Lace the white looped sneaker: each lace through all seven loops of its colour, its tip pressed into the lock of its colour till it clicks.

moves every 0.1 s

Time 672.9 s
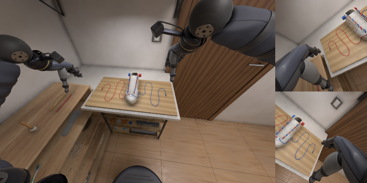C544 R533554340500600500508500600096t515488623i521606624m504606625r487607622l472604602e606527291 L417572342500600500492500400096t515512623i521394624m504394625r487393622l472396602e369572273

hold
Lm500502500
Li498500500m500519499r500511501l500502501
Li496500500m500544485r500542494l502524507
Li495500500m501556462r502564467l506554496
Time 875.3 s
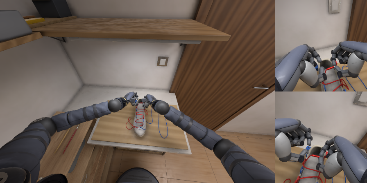C544 R508635359451585520514486598000t518537606i520552608m506544567r490542560l479540554e592611276 L498631360555581519496525403005t517467607i518438608m506456574r490460566l478461560e396597293

R503499505495499519500 L507498502509500513500
R503500504495500519500 L507498501509500513500
R503501504495500519500 L506499501509500513500e512498510
R502500503496500518500 L506499501508500512500
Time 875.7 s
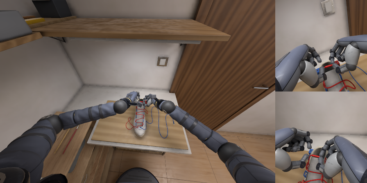C544 R508635360429569514516497599000t518537606i520552608m506544567r490542560l479540554e595612273 L500630361539587530490537407005t517467607i518438608m506456574r490460566l478461560e402597297

R502501503497500514500 L505499502507500510500
R501501502497500510500 L503500501505501507500
R500500501498500506500 L501500500503500504500
L500500500
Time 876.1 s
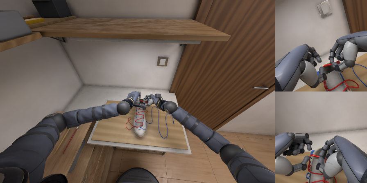C544 R508635361421560511516503599000t518537606i520552608m506544567r490542560l479540554e596612271 L501630362531588536487541410005t517467607i518438608m506456574r490460566l478461560e405597299

R500500500 L500500500500500500500
L500500500
hold
L502501500
L503503500500500501500
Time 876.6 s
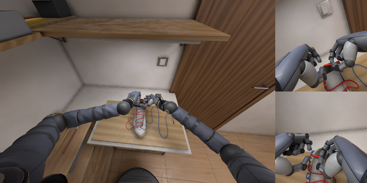C544 R509635361421560511516503599000t518537606i520552608m506544567r490542560l479540554e597612271 L502630362531588536486541410005t517467607i518438608m506456574r490460566l478461560e405597299

L505505500500499501500
L506505500500499501500
L506505500501499501500
L504504500501499501500
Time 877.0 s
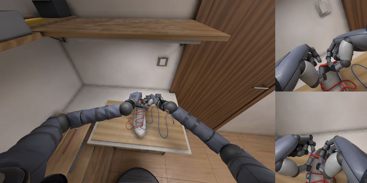C544 R509635361421560511516503599000t518537606i520552608m506544567r490542560l479540554e597612271 L504633362529589536487541410005t517467607i518438608m506456574r490460566l478461560e408599300

L502502500500499501500
hold
hold
hold
Lt500495500i500505500
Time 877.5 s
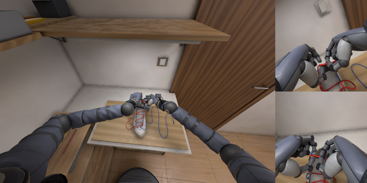C544 R509635361421560511516503599000t518536606i520552608m506544567r490542560l479540554e597612271 L504633362528589537487541410005t517467607i518438608m506456574r490460566l478461560e409600300

hold
Li500505500
Lt500500499i501506500
Lt500504500
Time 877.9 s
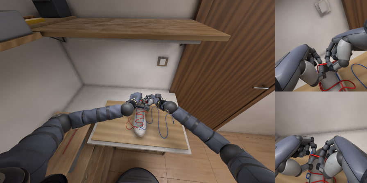C544 R509635361421560511516503599000t518537606i520552608m506544567r490542560l479540554e597612271 L504633362528589537487541410000t517464607i519445609m506456574r490460566l478461560e409599300

Li501506499
Lt500500499i500501498l501500499
Lt500497498i500501498m500500497r500500497l501500497
hold
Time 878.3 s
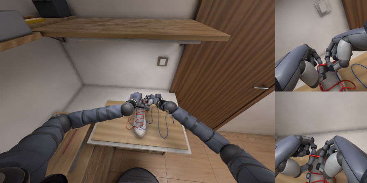C544 R508635361421560511516503599000t518537606i520552608m506544567r490542560l479540554e597612271 L504633362528589537487541410000t517465606i519446607m506456573r490460564l479461558e409599300

Lt501497499i501503499m500500497r500500497
Lm500500497r500500497l500500498
Lm500500497l500500498
Lm500500497r500500497l500499498
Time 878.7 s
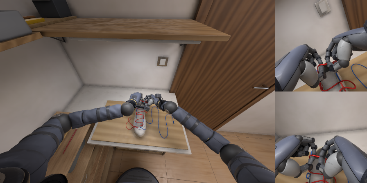C544 R509635361421560511516503599000t518537606i520552608m506544567r490542560l479540554e597612271 L504633362528589537487541410000t518464606i520447608m506456569r490460561l479461555e409599300

Rt500502499i500498499 Lt500497499m500500497r500499498l500499498
Rt501500500i500499500
Rt500498500i500502500 Ll500499499
Rt500497500i500503500
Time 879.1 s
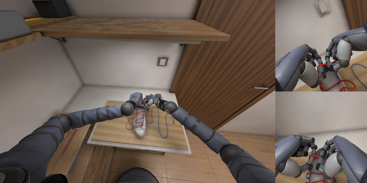C544 R509635361421560511516503599000t518536606i520552608m506544567r490542560l479540554e597612271 L504633362528589537487541410000t518464606i520447608m506456566r490459559l478460554e409599300

Rt500496500i500505500
Rt500495501i499509500m500500502r500499502l500500502
Rt500498500m500500504r500498503l500500503
Ri499505500m500500506r500498503l500500503
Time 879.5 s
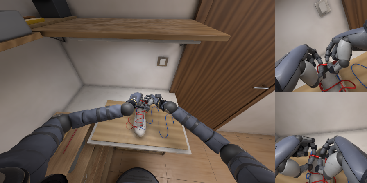C544 R509635361421560511516503599006t518531607i519561608m506544569r490540562l478540556e597612271 L504633362528589537487541410000t517464606i520447608m506456566r490459559l478459554e409599300

Rt500501500i499501500m500500505r500499503l500500503
Rt500501500
Rm500500502r500500502
R502500499r500500502l500500501
R506501499 L500501500
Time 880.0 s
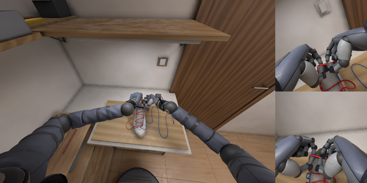C544 R509635361421560511516503599005t518532607i518562608m506543574r490540565l478540558e597612271 L504633362528589537487541410000t517464606i520447608m506456566r490459559l478459554e409599300

R511502499r500501501l501499501 L500503500
R512505500500501501500 L500506501500501499500
R509510501 L500510502500502498500
R506514501 L499513502499501498500
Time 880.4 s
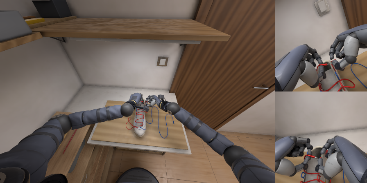C544 R513637361420559512517503599005t518533607i518562608m506543574r490540566l479539559e599611269 L504636363530588536486541410000t517464606i520447608m506456566r490459559l478459554e409600299

R502515501 L499513502499501499500
R500514500 L500509501500501499500
R499510500e499501500 L500505501
R500506500 L500502500
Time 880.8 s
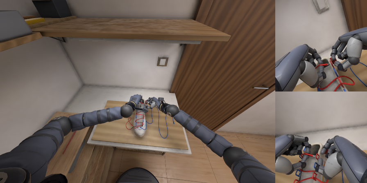C544 R513643361420559512517503599005t518533607i518562608m506543574r490540566l479539559e599612269 L504640363531588535486541410000t517464606i520447608m506456566r490459559l478459554e409602298

hold
hold
hold
R500500500500500501500 L501500500500500499500
R500500500500500503500 L503500500501500498500
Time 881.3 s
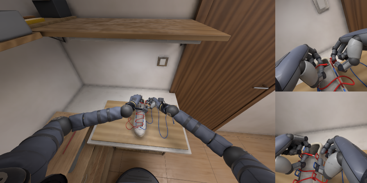C544 R513643361420559512517503599005t518533607i518562608m506543574r490540566l479539559e599612269 L504640363532588535486541410000t517464606i520447608m506456566r490459559l478459554e409602298

R499501500500500504500 L505501500501500498500e503501501
R499501500501500504500 L507502500
R499501500501500504500 L508503500
R500500500500501505500 L508504499
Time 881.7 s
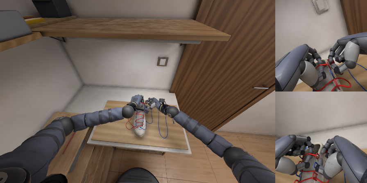C544 R513644361417554512517503599005t518533607i518562608m506543574r490540566l479539559e599612268 L507641363533587536487542410000t517464606i520447608m506456566r490459559l478459554e411603298

R500500500500501504500 L506503499
R499500500500500503500 L504502499
hold
Lt501498500i500504498
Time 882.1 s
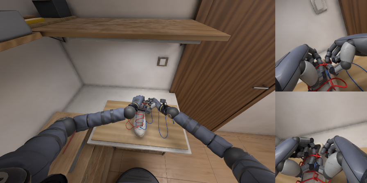C544 R512643362414550513517504598005t518533607i518562608m506543574r490540566l479539559e599612268 L509642363533587536487542410000t517464606i520447608m506456566r490459559l478459554e413604298

hold
hold
Rt500505500i501495500
hold
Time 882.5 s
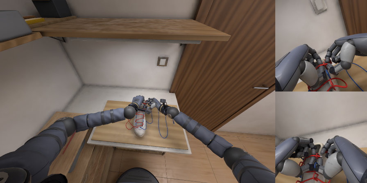C544 R513643362414550513517504598004t518533607i518561608m506543574r490540566l479539559e599612268 L509642363533587536487542410000t518465607i519448607m506456566r490459559l478459554e413604298

Ri501494500
Ri500494500
Ri500495500
Rt500497499i500498499
